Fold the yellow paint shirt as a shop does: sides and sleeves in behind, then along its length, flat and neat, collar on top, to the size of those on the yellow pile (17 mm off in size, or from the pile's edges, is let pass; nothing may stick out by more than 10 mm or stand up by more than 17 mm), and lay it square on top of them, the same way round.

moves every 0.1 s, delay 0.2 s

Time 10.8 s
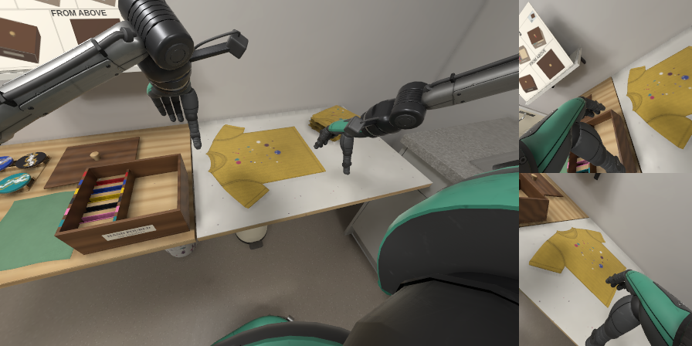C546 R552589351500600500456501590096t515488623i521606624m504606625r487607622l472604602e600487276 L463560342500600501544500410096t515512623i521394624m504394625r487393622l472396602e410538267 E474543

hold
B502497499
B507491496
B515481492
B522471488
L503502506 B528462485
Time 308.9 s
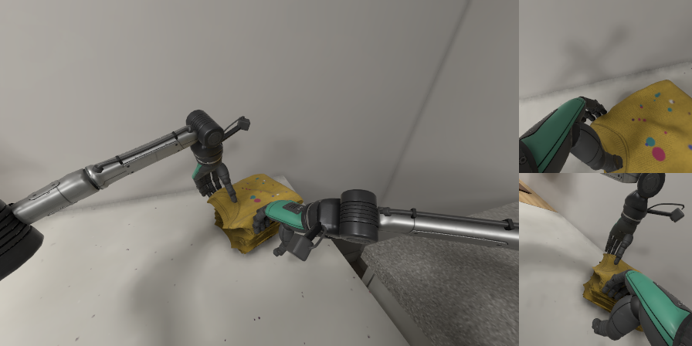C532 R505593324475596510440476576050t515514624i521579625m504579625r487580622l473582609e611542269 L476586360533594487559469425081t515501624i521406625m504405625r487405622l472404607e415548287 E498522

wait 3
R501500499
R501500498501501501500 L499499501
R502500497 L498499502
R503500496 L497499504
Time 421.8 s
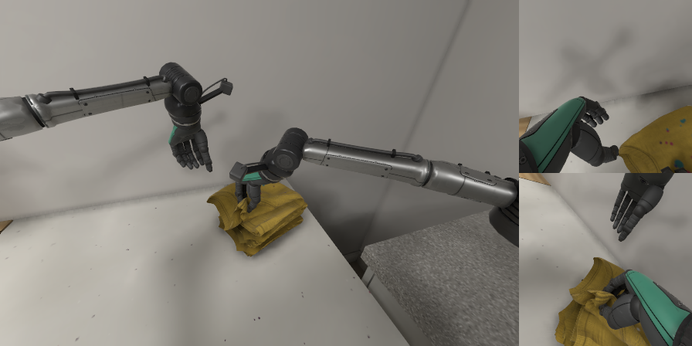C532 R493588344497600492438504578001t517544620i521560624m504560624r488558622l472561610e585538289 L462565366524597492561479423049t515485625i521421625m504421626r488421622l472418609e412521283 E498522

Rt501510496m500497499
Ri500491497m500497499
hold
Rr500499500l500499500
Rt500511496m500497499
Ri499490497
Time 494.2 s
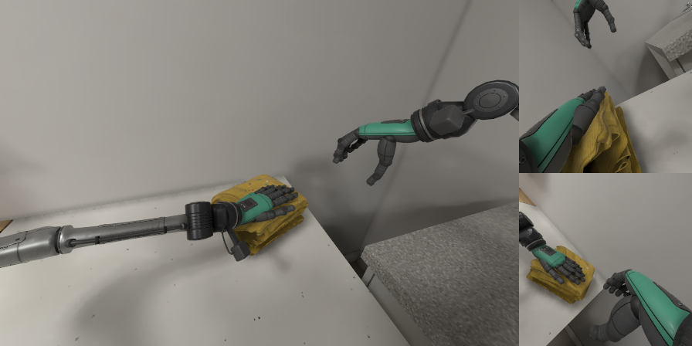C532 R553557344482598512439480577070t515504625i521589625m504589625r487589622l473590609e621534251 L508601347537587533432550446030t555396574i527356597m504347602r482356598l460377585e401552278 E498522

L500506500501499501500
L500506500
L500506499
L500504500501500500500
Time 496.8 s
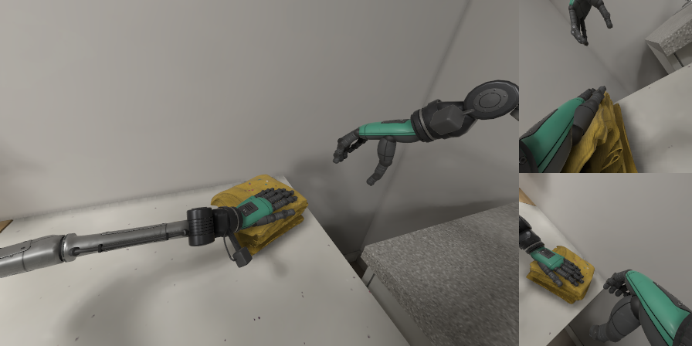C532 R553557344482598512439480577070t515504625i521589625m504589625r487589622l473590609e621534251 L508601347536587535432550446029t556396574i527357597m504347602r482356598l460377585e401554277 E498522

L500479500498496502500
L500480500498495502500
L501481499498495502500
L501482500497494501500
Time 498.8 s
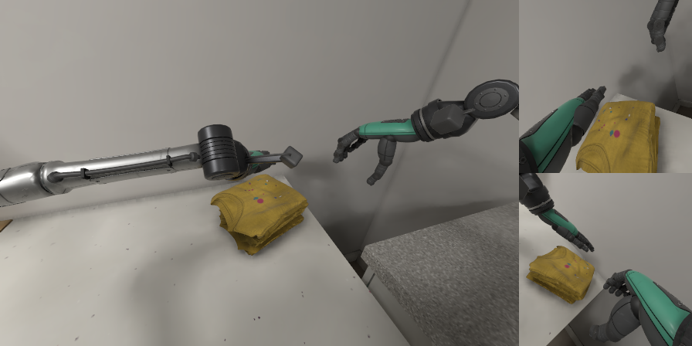C532 R553557344482598512439480577070t515504625i521589625m504589625r487589622l473590609e621534251 L498570347514597519492520402029t556396574i527357597m504347602r482356598l460377585e408535284 E498522

L485491502494487500500
L484493501494487500500
L484493502494488500500
L484494502494489500500
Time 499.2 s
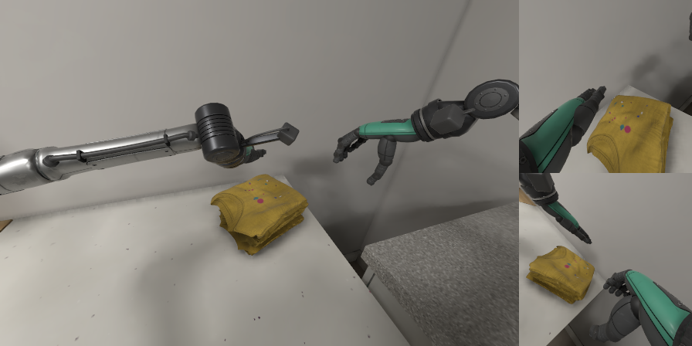C532 R553557344482598512439480577070t515504625i521589625m504589625r487589622l473590609e621534251 L492567348513598514509513401029t556396574i527357597m504347602r482356598l460377585e409533284 E498522

L484495502495489500500e500493499
L484496501495489500500
L484496501495490500500
L485497502495490500500
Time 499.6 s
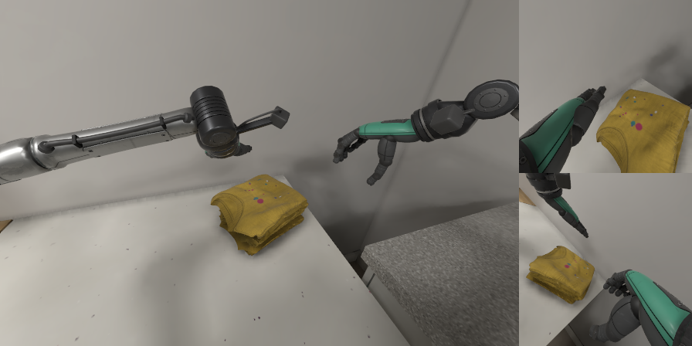C532 R553557344482598512439480577070t515504625i521589625m504589625r487589622l473590609e621534251 L486565348512599508524505403029t556396574i527357597m504347602r482356598l460377585e408531284 E498522

L485497502496491500500
L486498501496492500500
L487499501497493500500
L488499501497493500500
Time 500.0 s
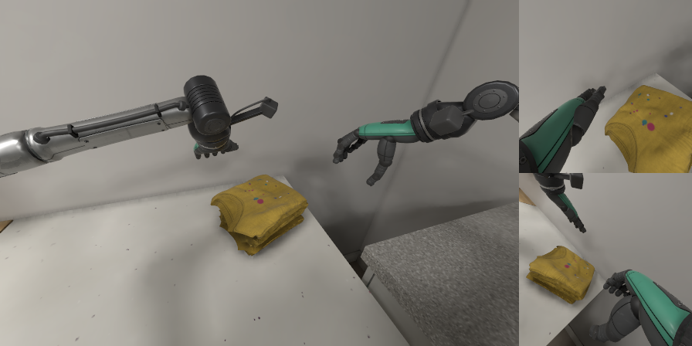C532 R553557344482598512439480577070t515504625i521589625m504589625r487589622l473590609e621534251 L479564349511599503537498407029t556396574i527357597m504347602r482356598l460377585e408530283 E498522

L489499501497494500500
L493499501498496500500
hold
hold
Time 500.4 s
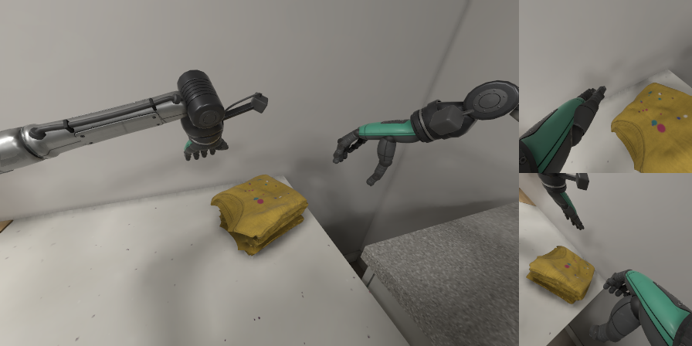C532 R553557344482598512439480577070t515504625i521589625m504589625r487589622l473590609e621534251 L475564349512599500544495411029t556396574i527357597m504347602r482356598l460377585e408530283 E498522

hold
L499500503498499499500
L497500508496498497500
L496500512493498496500
L495500514492497495500
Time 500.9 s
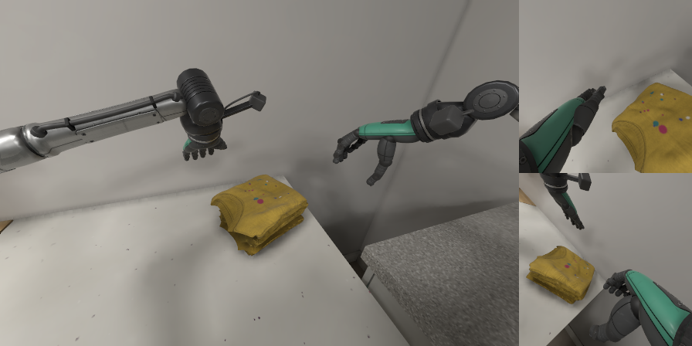C532 R553557344482598512439480577070t515504625i521589625m504589625r487589622l473590609e621534251 L474564351514599496546490412029t556396574i527357597m504347602r482356598l460377585e408530284 E498522

L495499516491496494500
L494499517491496494500
L495499516492497494500
L495499515493497495500e512497505
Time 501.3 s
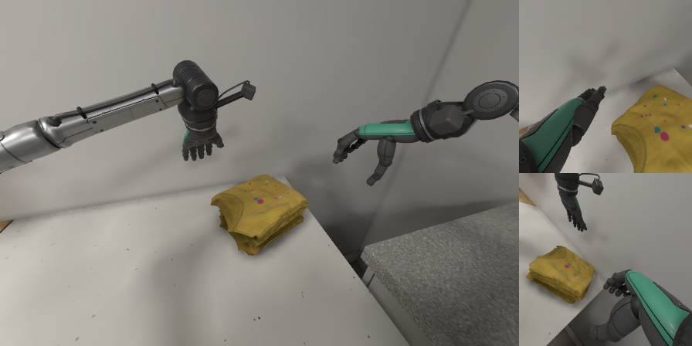C532 R553557344482598512439480577070t515504625i521589625m504589625r487589622l473590609e621534251 L473564357521597486548477416029t556396574i527357597m504347602r482356598l460377585e412531286 E498522

L495500513493497496500
L496499511495497497500
L498500506497498498500
hold
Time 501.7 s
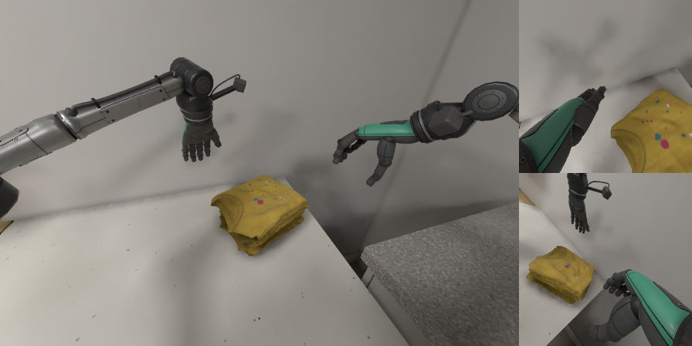C532 R553558344482598512439480577070t515504625i521589625m504589625r487589622l473590609e621534251 L471564362528593477550465420029t556396574i527357597m504347602r482356598l460377585e417531288 E498522

hold
hold
Lt503502501i500501502
Lt518519511i498509510m500506506r500502502
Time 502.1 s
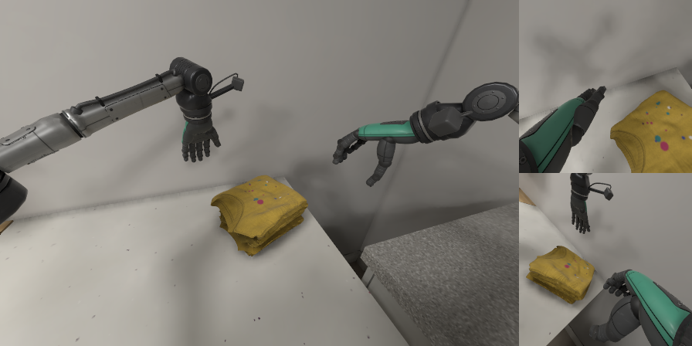C532 R553558344482598512439480577070t515504625i521589625m504589625r487589622l473590609e621534251 L471564362529593476550464421029t556396574i527357597m504347602r482356598l460377585e418531288 E498522

Lt521547530i496521519m500519515r502511510l502503504
Lt499575543i495529522m500533520r503520517l505507508
Lt456589539i497527516m500532515r504524517l509513513
Lt445569520m500527508r503525513l509515513
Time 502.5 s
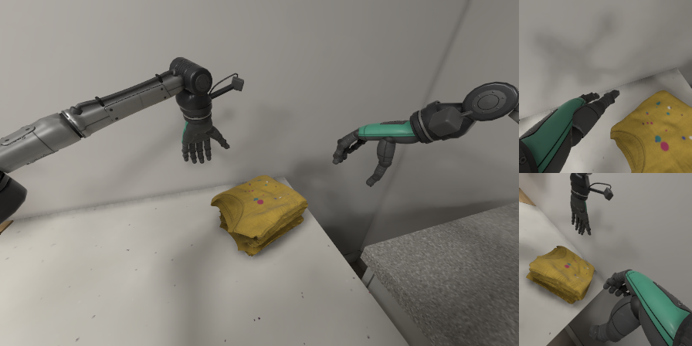C532 R553558344482598512439480577070t515504625i521589625m504589625r487589622l473590609e621534251 L471564362529593476550464421054t576441604i523377615m504367618r484367608l463380589e418531288 E498522

Lr502518507l506510508
Lt483518497i500499500l503506504
Lt492508498
L500500500500503500500t493493500i500504500m500506500r500506500l501505503
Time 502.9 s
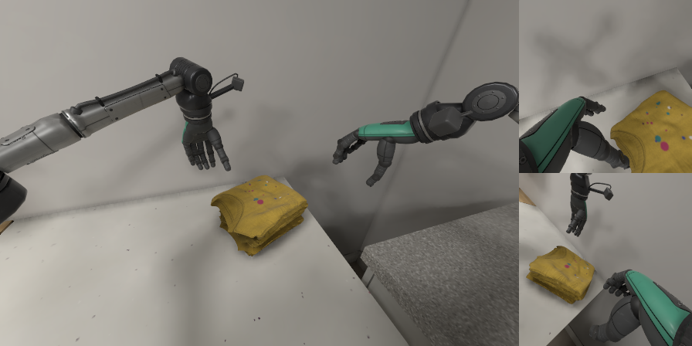C532 R553558344482598512439480577070t515504625i521589625m504589625r487589622l473590609e621534251 L471564362529593476550464421096t522509624i521397625m504393626r487392621l471395602e418531288 E498522

L501500500501508500500t495485501i500511501m500511500r500511500l501508504
L501500500502512500500i500514501m500511500r500513500l500508504
L502499499502514500500i500512500m500511500r500513500l500506503
L503499497502514500500t500495500i500511500m500511500r500513500l500506503
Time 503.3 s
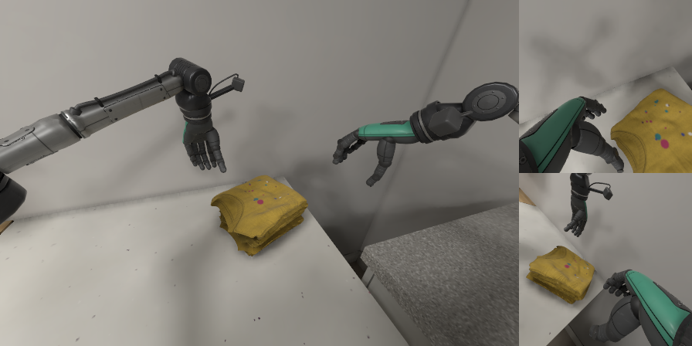C532 R553558344482598512439480577070t515504625i521589625m504589625r487589622l473590609e621534251 L471564363526593475540466415077t515498625i521408626m504405626r487406621l472404606e417531288 E498522

L504499496502514500500t500500498i500511500m500512500r500513500l501510503
L505500496502515500500t500499498i500504500m500512500r500505500l500510502
L505500495502515500500t500493500i500505500m500505500r500505500
L505500495502515500500t500489500m500504500l500504500
